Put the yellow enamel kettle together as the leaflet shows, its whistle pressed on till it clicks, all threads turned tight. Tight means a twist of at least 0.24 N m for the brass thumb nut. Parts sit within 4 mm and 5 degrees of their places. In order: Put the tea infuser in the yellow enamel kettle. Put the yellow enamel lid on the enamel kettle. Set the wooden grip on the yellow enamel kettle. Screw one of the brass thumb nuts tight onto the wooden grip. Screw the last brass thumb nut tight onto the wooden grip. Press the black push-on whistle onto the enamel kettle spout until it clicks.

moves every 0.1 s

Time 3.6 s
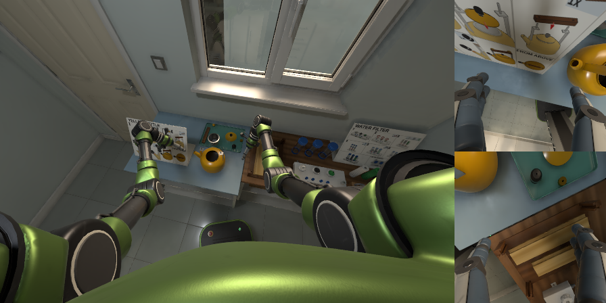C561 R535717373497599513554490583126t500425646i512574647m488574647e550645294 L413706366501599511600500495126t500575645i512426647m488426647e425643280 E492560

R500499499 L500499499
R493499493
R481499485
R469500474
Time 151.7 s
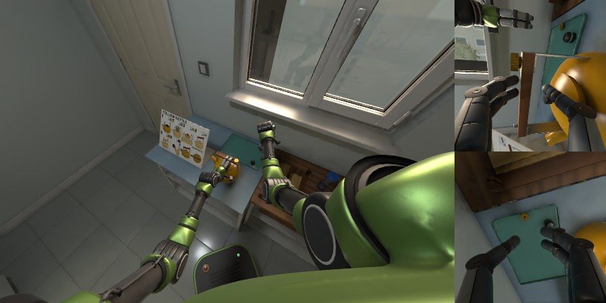C553 R562700405499600499435499424032t500475645i512524647m488524646e549645306 L503697376551516584492599486037t500528646i512474646m488474646e451655250 E482552

R512547507 Lt500499500
R506537503
R502526500501500500500
R499514499
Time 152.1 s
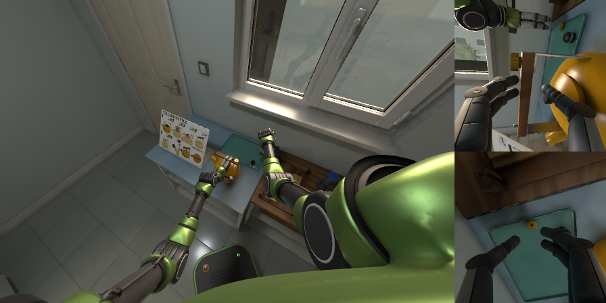C553 R566716408500600499434499425032t500475645i512524647m488524646e550642311 L503697376551516584492599486037t500527646i512474646m488474646e451655250 E482552

R499507499
hold
hold
hold
hold
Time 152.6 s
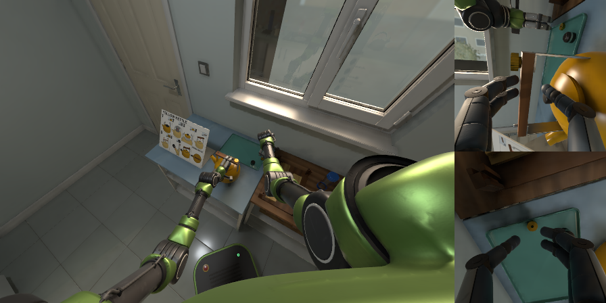C553 R566719408500600500434500425032t500475645i512524647m488524646e550641311 L503697376551516584492599486037t500527646i512474646m488474646e451655250 E482552

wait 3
R499498497
L499499498
hold
hold
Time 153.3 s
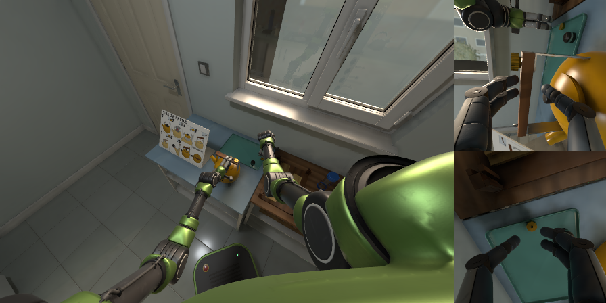C553 R566719408500600500434500425032t500475645i512524647m488524646e550642311 L503697376551516584492599486037t500527646i512474646m488474646e451655250 E482552

L499499499
hold
Lt500495500i500504500m500504500
Lt500488500i500512500m500512500
Lt500491500i500508500m500508500
Lt500494497i500504498m500504498
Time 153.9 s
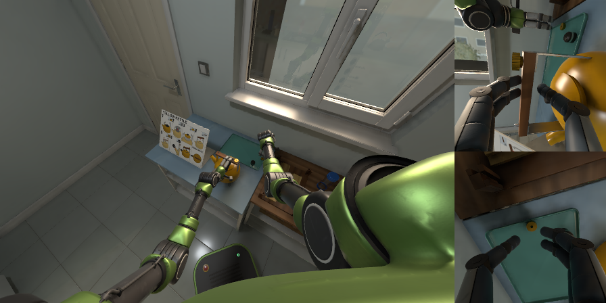C553 R566719408500600500434500425032t500475645i512524647m488524646e550642311 L503696377551516584492599486022t500519646i512479647m488479647e451655250 E482552

Lt500488493i500510495m500510495
Lt500480488i500518492m500518492
Lt500480489i500519492m500520492
Lt500482491i500521492m500522492
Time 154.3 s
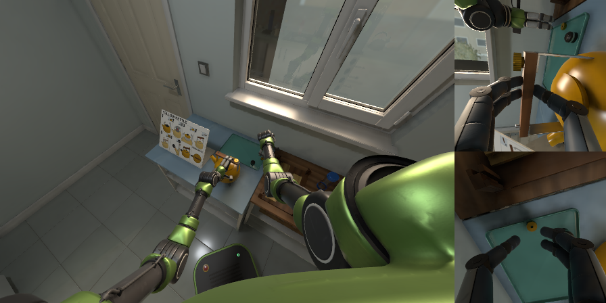C553 R566719408500600500434500425032t500475645i512524647m488524646e550642311 L503696377551515584492599487011t500510640i512482645m488482645e451655250 E482552

L498504497t500483492
L498506497
L498508497
hold
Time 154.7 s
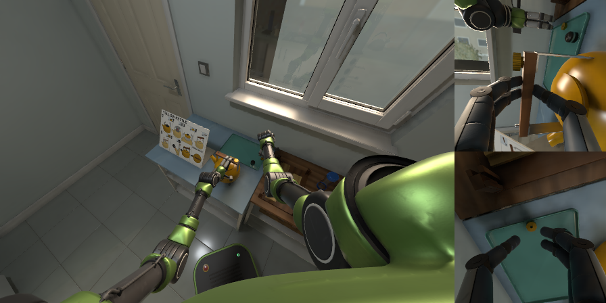C553 R566719408500600500434500425032t500475645i512524647m488524646e550642311 L503697377551514585492599488011t500509641i512481645m488481646e451655251 E482552

L499508497
L499508497
L499509497
hold
Lt500485492i500523491m500523490
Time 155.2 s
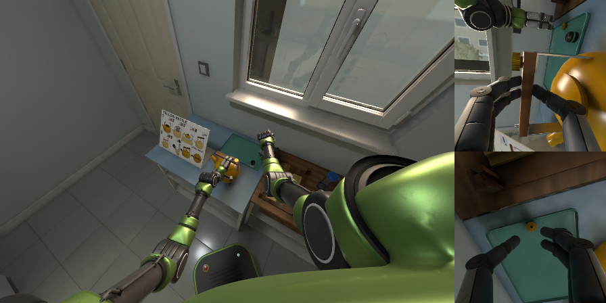C553 R566719409500600500434500425032t500475645i512524647m488524646e550642312 L503697378551514585493599488011t500509641i512481645m488481646e451655251 E482552

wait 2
L498507497
R499498499e500506499 Le500505500
Re500513497 Le500511499
R499499499e500518496 Le500516498
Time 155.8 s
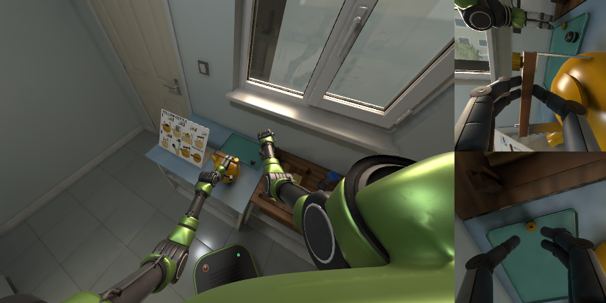C553 R566717408500600500434500425032t500475645i512524647m488524646e550641311 L503694377551514585493599488011t500509641i512481645m488481646e451654251 E482552

Re500518497 L499508497e500516499
R500500500e500514499 Le500513499
hold
hold
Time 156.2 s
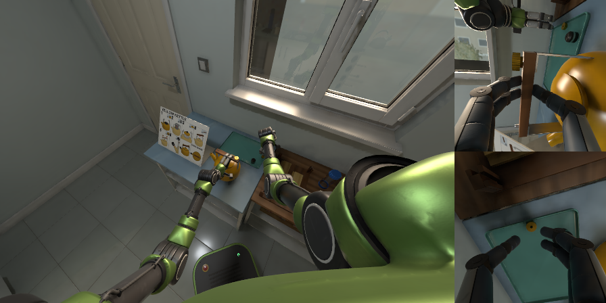C553 R566713408500600500434500425032t500475645i512524647m488524646e550643310 L503690378551514585493599488011t500509641i512481645m488481646e451655250 E482552

hold
R499491499500504500500
R499483499500509500500 L498509497t500486493m500524490
R499482500500511500500
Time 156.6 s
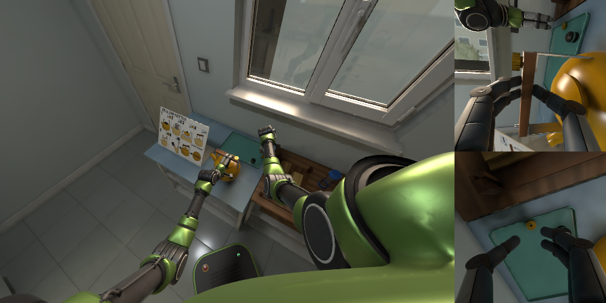C553 R566710408500600500431500428032t500475645i512524647m488524646e550643310 L503690377551514585493599488011t500509641i512481645m488481646e451655250 E482552

R499488500500511500500
R499498500500509500500
R499507499500507500500
R499513499
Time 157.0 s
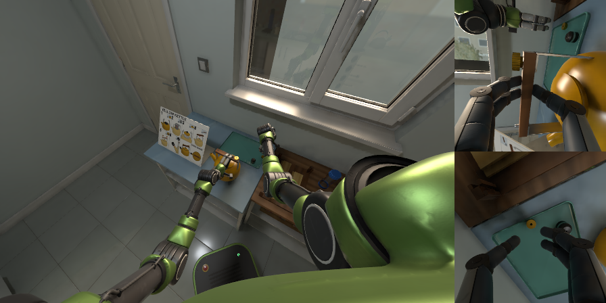C553 R566709408500600500422500437032t500475645i512524647m488524646e549642312 L503691378551514585493599488011t500509641i512481645m488481646e451655250 E482552

R499514499
R499510499
hold
hold
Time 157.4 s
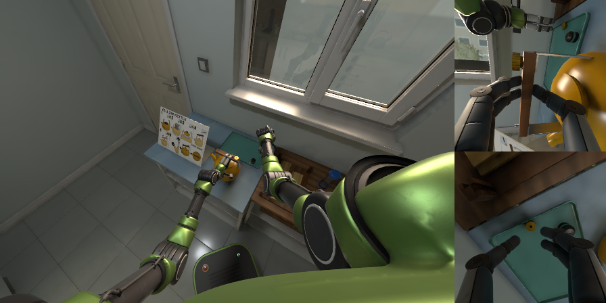C553 R566713408500600500422500438032t500475645i512524647m488524646e549641312 L503691378551514585493599488011t500509641i512481645m488481646e451655250 E482552

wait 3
R500500500
R500500501
R500500501
hold
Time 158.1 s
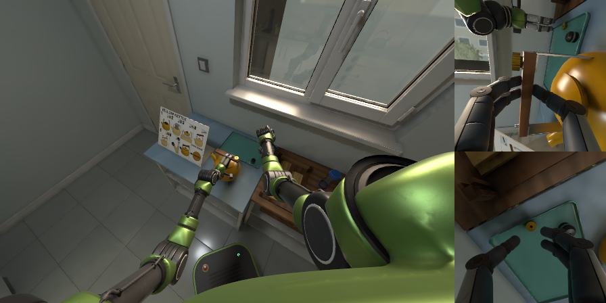C553 R566713409500600500422500438032t500475645i512524647m488524646e549641313 L503691378551514585493599488011t500509641i512481645m488481646e451655250 E482552

hold
hold
R498510500i500499500
R497521500t500504499i500496499m500497499 Lt500487494i500524490
R497529500t500501500i500499500m500499500
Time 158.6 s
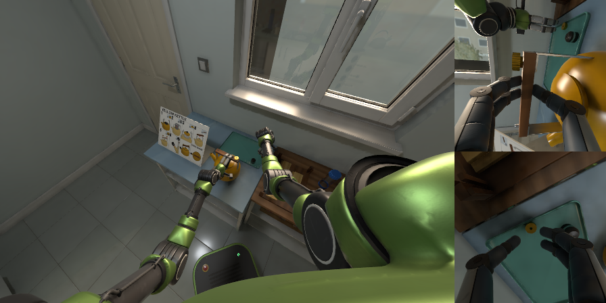C553 R565718409500600500422500438029t500477645i512523646m488523646e549640314 L503690378551514585493599488011t500509641i512481645m488481646e451655251 E482552

R498528500t500504499i500497499m500497499
R499522499t500499501i500500501m500500501
R498515499t500502500i500498500m500499500
R497509497t500505499i500495499m500496500
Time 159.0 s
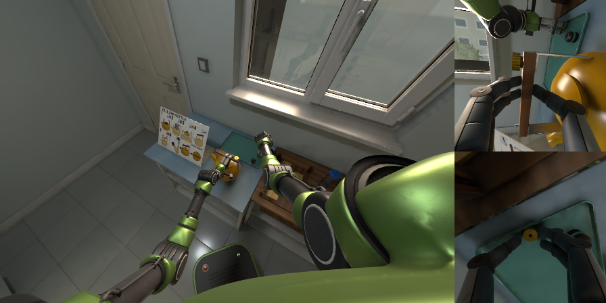C553 R565725409500600500422500438027t500478645i512521646m488522646e549637317 L503690378551514585493599488011t500509641i512481645m488481646e451655250 E482552

R495504496t500499500i500501500m500500501
R494502496
R495502496i500503501
R496504496t500498501m500501500
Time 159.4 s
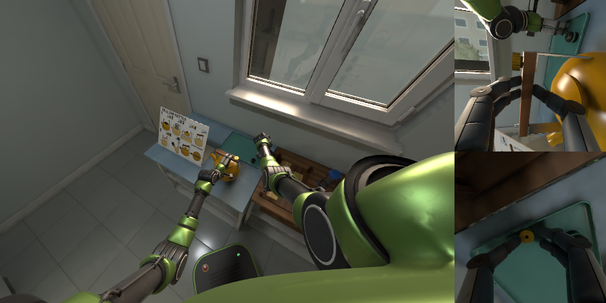C553 R563726408500600500422500438028t500477645i512522647m488522647e548638317 L503691378551514585493599488011t500509641i512481645m488481646e451655251 E482552

R496505496
R497505497t500499501
Rt500500501
Rt500501500
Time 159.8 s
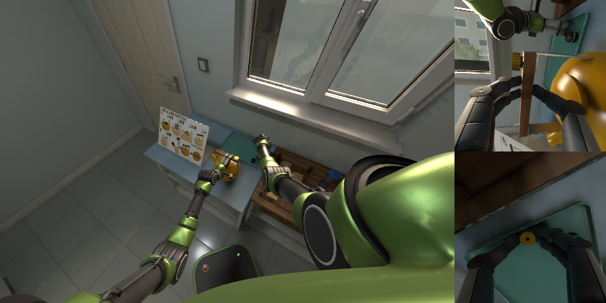C553 R563728407500600500422500438030t500475646i512523647m488522647e548638316 L503690378551514585493599488011t500509641i512481645m488481646e451655250 E482552

Rt500505500i500495500m500495500
Rt500506500
R499500499t500506500i500494500m500495500
Rt500502500i500499500m500499500
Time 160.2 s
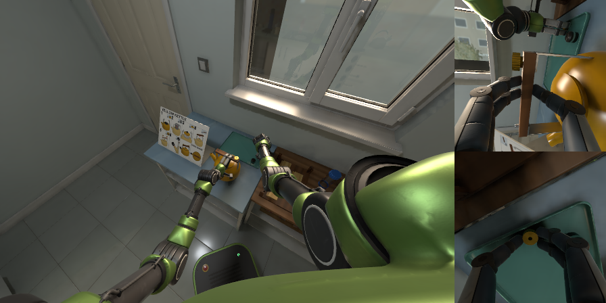C553 R563728407500600500422500438020t500481646i512518647m488518647e548638316 L503690378551514585493599488011t500509641i512481645m488481646e451655250 E482552

Rt500505498i500496499m500496499
Rt500507497i500494498m500495498
Rt500504498i500496499m500497499
Rt500503499i500495498m500498499
